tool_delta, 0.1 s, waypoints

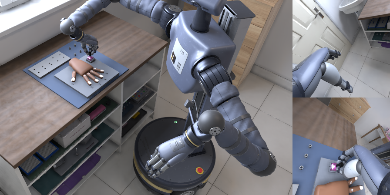R -223 954 1210, 1 100 -1, 82 0 57, 5, tips 14 37 124, 24 57 125, 7 57 126, -10 43 56, -22 42 51. L 131 800 472, 0 100 0, 95 0 31, 96, tips 15 12 123, 21 -106 124, 4 -106 125, -13 -107 122, -28 -104 102. Base. Camera 1032, 6 73 69, 100 -8 0

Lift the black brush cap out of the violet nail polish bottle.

R499500500500500500495t501514495i499495498m499492498r500500500l501500500 L500500500 B500500500
